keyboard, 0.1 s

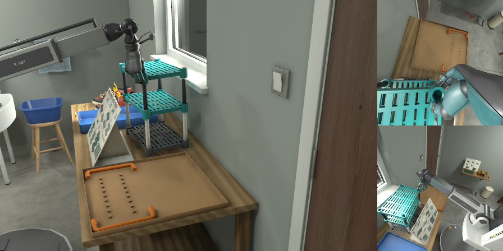R -211 347 1524, 16 78 61, -9 62 -78, 38, tips 14 20 122, 23 74 123, 6 72 122, -8 29 64, -17 31 57. Base. Camera 738, -1 36 93, 100 2 0

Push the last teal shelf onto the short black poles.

> f4 x15
